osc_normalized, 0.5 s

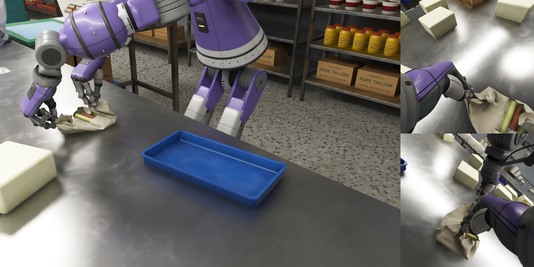R 490 16 66, 0 0 -100, 97 23 0, 0, tips 15 38 126, 24 48 125, 8 48 126, -10 43 56. L 616 23 48, -44 -14 -89, -86 36 36, 0, tips 16 -40 125, 23 -46 124, 6 -50 127, -10 -43 56. Base. Camera 944 931 466, -62 -64 -46, -72 69 0

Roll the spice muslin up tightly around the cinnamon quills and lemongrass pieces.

[-0.054, -0.026, 0.189, 0.014, -0.015, 0.000, 1.00, 0.000, 0.000, 0.000, 0.000, 0.000, 0.000, 0.000, 0.000, 0.000, 0.000, 0.000, 0.000, 0.000, 0.000, 0.000, 0.000, 0.000, 0.000, 1.00, 0.000, 0.000, 0.000, 0.000, 0.000, 0.000, 0.000, 0.000, 0.000, 0.000, 0.000, 0.000, 0.000, 0.000, 0.000]
